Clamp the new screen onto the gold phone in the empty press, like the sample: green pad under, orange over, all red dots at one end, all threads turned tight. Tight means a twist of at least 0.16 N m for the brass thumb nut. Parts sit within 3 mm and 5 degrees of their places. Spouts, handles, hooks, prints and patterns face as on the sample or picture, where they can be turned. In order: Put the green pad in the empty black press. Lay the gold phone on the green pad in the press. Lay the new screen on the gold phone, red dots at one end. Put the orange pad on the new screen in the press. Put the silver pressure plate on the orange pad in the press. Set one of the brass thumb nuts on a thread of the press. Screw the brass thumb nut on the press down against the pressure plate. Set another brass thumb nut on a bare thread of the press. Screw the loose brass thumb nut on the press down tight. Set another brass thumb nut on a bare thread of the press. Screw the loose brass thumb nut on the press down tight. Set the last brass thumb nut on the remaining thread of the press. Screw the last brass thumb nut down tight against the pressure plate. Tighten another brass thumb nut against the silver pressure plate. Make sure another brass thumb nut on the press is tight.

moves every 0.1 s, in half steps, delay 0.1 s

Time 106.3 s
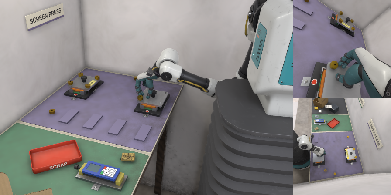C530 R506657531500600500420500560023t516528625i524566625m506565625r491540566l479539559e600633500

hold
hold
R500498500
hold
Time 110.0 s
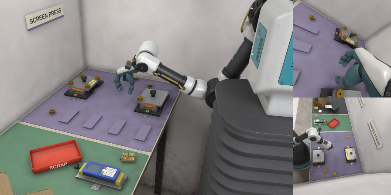C530 R480648525500600500418500557036t515521625i524573626m507572625r491540566l479539559e570628491

R466504504
R480506501
R492504497
hold
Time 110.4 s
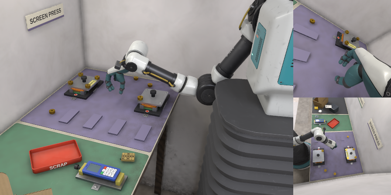C530 R473650526501600500417501556036t515521625i524573626m507572625r491540566l479539559e566626491

hold
hold
B503500502
B511502509
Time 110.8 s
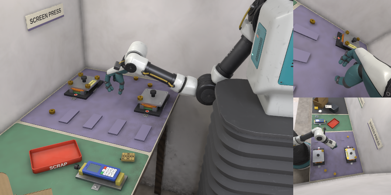C530 R473650526500600500417500556036t515521625i524573626m507572625r491540566l479539559e566626491

B522504519
B532506527
B537507530
B536506530
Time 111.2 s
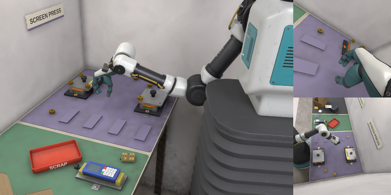C530 R454650515500600500413500549036t515521625i524573626m507572625r491540566l479539559e549626487

B531505526
B522504518
B510502508
hold
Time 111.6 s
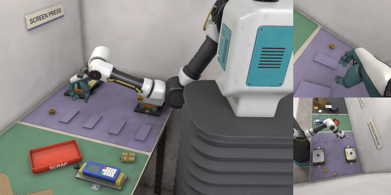C530 R439650506501600500410501544036t515521625i524573626m507572625r491540566l479539559e537627484

hold
hold
hold
hold
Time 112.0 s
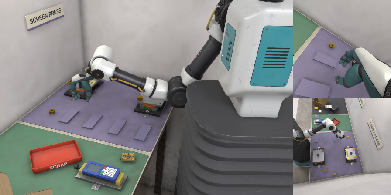C530 R441650507500600500410500544036t515521625i524573626m507572625r491540566l479539559e537626484

R496498497
hold
hold
hold
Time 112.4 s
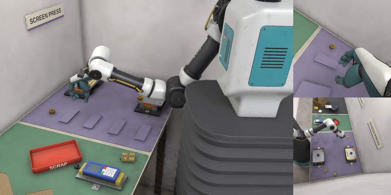C530 R440650507500600500410500544036t515521625i524573626m507572625r491540566l479539559e536626484

R484500499500498500500
R462506500
R438512498500496500500
R423516499501494502500
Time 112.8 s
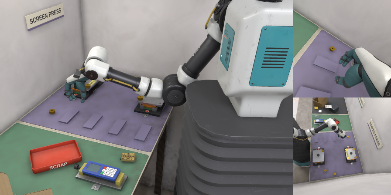C530 R432652507501600500410501543036t515521625i524573626m507572625r491540566l479539559e530623484

R417518500501492502500
R417518500501494502500
R428516499501494502500
R443516498
